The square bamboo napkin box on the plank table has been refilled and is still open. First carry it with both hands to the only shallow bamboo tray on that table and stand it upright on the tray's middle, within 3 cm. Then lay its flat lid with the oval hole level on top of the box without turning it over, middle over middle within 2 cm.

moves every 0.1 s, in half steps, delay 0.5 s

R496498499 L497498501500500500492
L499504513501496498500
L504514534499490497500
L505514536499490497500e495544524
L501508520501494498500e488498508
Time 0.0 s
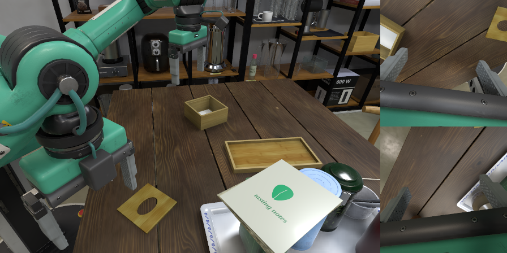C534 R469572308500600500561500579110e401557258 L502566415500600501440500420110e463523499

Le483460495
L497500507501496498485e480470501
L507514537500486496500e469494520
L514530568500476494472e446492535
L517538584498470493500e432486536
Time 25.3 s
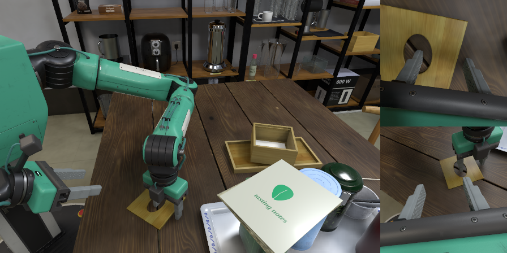C534 R447599346557558559572500431060e370645295 L486640357500600500583500444065e496593449

L498500499500500500460
L498500499500500500460
L500500500500500500460
L500500500498500499490
L498500499499500497490
L498500499501500498490
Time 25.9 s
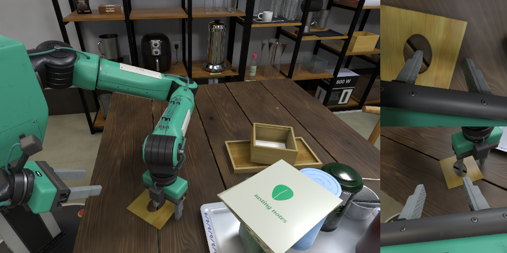C534 R447599346557558559572500431060e370645295 L486641357500600500583500444064e496593449

hold
hold
hold
L500488500
L503472503
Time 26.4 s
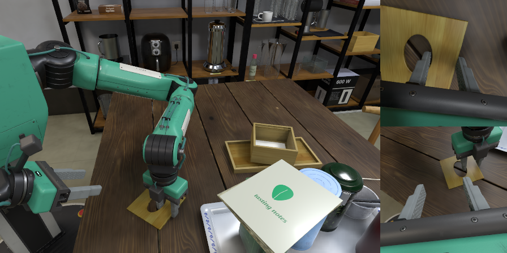C534 R447599346557558559572500431060e370645295 L486641357500600500583500444040e496593449

L515458510
L529450518500498500500
L547444527499496502500
L562438533500496500500
L571436538500496500500
L575436540500494500500
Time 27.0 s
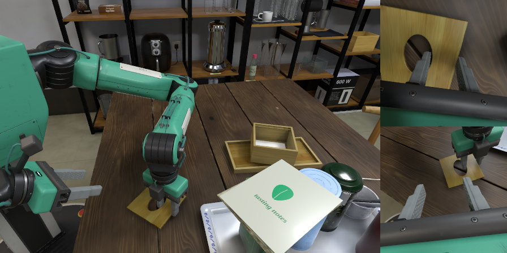C534 R447599346557558559572500431060e370645295 L487638358501600500583500444040e496592449

L575438540500494500500
L576442541501494498500
L581454545501494498500e499470519
L584466548500494500500e498476516
L590480550500494500500e496484516
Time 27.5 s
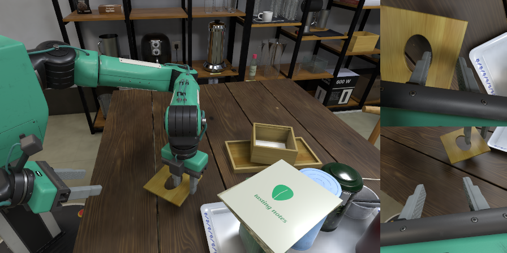C534 R447599346557558559572500431060e370645295 L501624365500600500584500446040e496584457

L592490551501494498500e498488510
L592496549501494498500e500490504
L591496548501494498500
L591496548501492498500
L591498548501492498500
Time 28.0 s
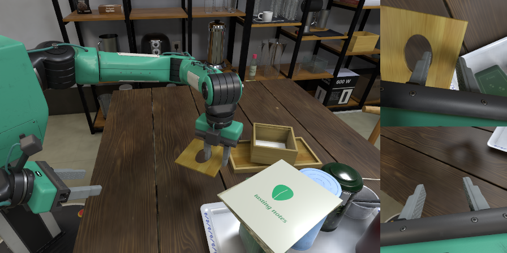C534 R447599346557558559572500431060e370645295 L523611377500600500587500451040e496577463

L592498549501494498500
L591498548501494498500
L587498547501494498500
L582498543501494498500
L573500539501494498500
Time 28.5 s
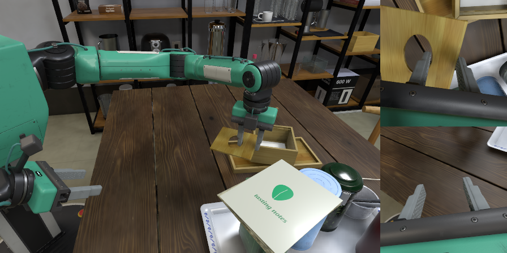C534 R447599346557558559572500431060e370645295 L548610390499600500590500456040e496574464

L562506533501496496500e513484460
L545516522501498496500
L526522515
L510524506501498498500
L504518501
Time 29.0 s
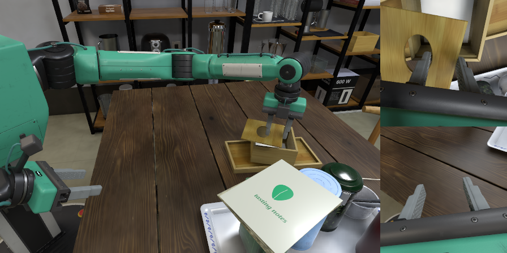C534 R447599346557558559572500431060e370645295 L573610403499600500592501462040e499572457

L499510497
L496504499
hold
hold
hold
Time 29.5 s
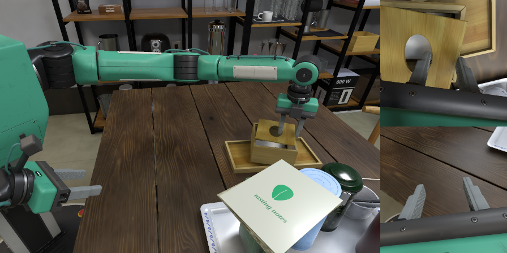C534 R447599346557558559572500431060e370645295 L584615409500600500593500464040e501571451

L493500502
L490504505
L492504503
L496502500500500500516
hold
hold
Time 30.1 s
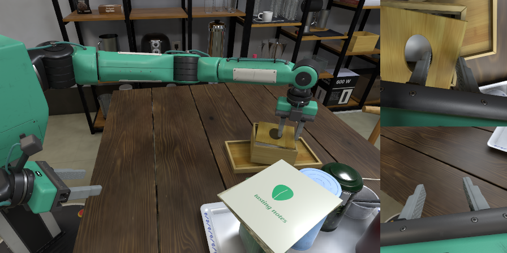C534 R447599346557558559572500431060e370645295 L584617409500600500593500464040e501572451

hold
hold
hold
hold
hold
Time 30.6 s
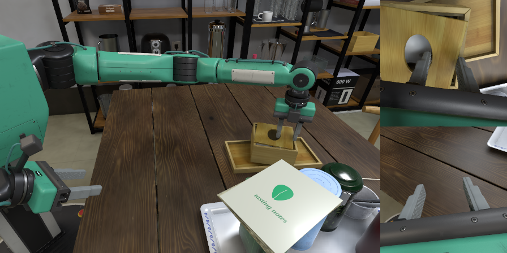C534 R447599346557558559572500431060e370645295 L583618410500600500593500464040e500572452

L497492501
L497470501
L494444500
L482416502
L469402503
L455412504
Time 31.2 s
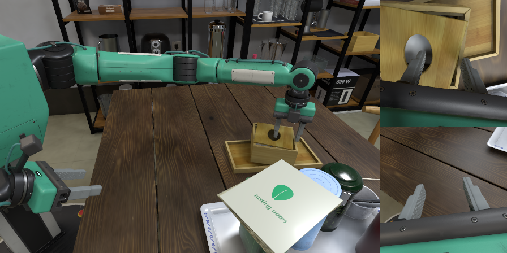C534 R447599346557558559572500431060e370645295 L583618410500600500593500464056e500572452

L447430505e491482535
L454450503e494484528
L466464504
L480482501
hold
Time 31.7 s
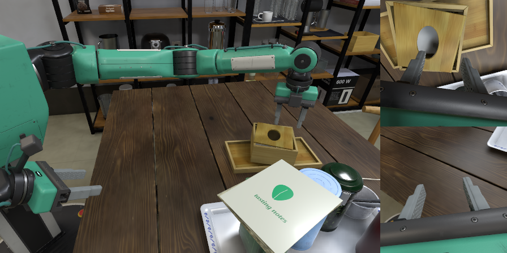C534 R447599346557558559572500431060e370645295 L580602410501600500593499464056e500567454

hold
hold
hold
hold
hold
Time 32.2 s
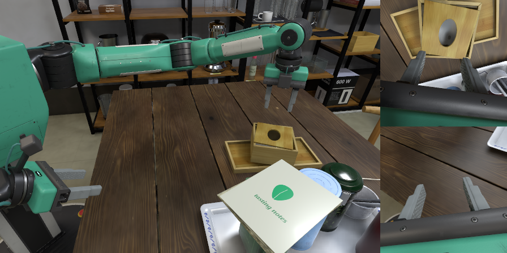C534 R447599346557558559572500431060e370645295 L571590411501600500593499464056e498564462

hold
hold
hold
hold
hold
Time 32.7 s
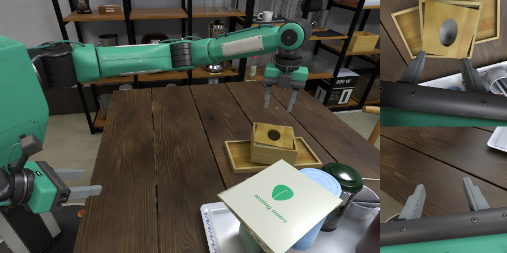C534 R447599346557558559572500431060e370645295 L570590411500600500593500464056e498564462

hold
hold
hold
hold
hold
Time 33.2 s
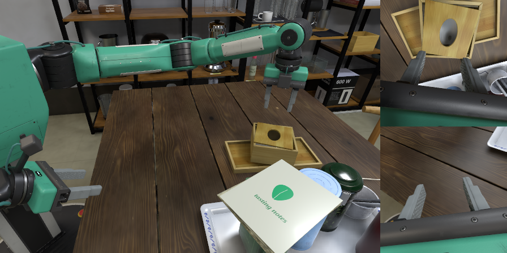C534 R447599346557558559572500431060e370645295 L570590411500600500593500464056e498564462

done
